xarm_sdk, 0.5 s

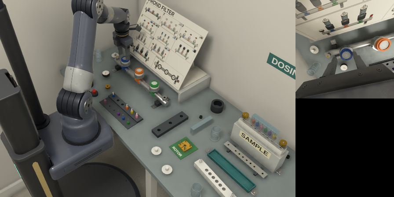R 459 258 913, 1 -1 -100, 2 -100 1, 51. Base. Camera -233 -850 1892, 43 57 -70, 79 -61 -1
arm.set_servo_cartesian([459.4, 258.3, 912.8, 179.5, -0.3, 1.1])
arm.set_gripper_position(393)
base.move(0.0, 0.0, 0.0)

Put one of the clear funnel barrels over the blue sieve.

arm.set_servo_cartesian([425.1, 371.1, 909.4, 179.6, 0.1, 19.5])
base.move(-0.2, 0.0, 0.0)
